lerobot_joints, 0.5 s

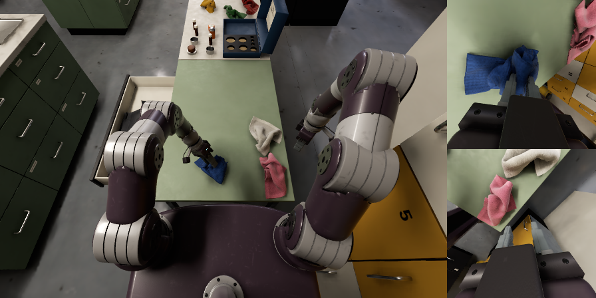R joints 19 35 21 98 0 26 -69, 434 -316 329, 0 0 -100, 77 -64 0, 41. L joints -4 62 39 56 43 49 -65, 417 52 177, -30 -49 -82, -45 -68 57, 24. Torso joints 840. Base. Head 0 60. Camera 10 -1 1026, 50 0 -87, 0 -100 0
{"right_j1.pos": 18.8, "right_j2.pos": 34.6, "right_j3.pos": 21.3, "right_j4.pos": 97.9, "right_j5.pos": -0.1, "right_j6.pos": 25.9, "right_j7.pos": -68.9, "right_grip.pos": 43, "left_j1.pos": -3.7, "left_j2.pos": 62.1, "left_j3.pos": 39.4, "left_j4.pos": 56.5, "left_j5.pos": 42.6, "left_j6.pos": 48.8, "left_j7.pos": -65.5, "left_grip.pos": 26, "t1.pos": 839.8, "forward.pos": 0.0, "left.pos": 0.0, "turn_left.pos": 0.0, "pan.pos": 0.0, "tilt.pos": 60.1}

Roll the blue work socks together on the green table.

{"right_j1.pos": 18.7, "right_j2.pos": 34.6, "right_j3.pos": 21.3, "right_j4.pos": 97.9, "right_j5.pos": -0.1, "right_j6.pos": 25.9, "right_j7.pos": -68.8, "right_grip.pos": 43, "left_j1.pos": -6.4, "left_j2.pos": 44.5, "left_j3.pos": 43.5, "left_j4.pos": 70.7, "left_j5.pos": 29.4, "left_j6.pos": 32.0, "left_j7.pos": -56.6, "left_grip.pos": 43, "t1.pos": 839.8, "forward.pos": 0.1, "left.pos": 0.0, "turn_left.pos": 0.0, "pan.pos": 0.0, "tilt.pos": 60.1}
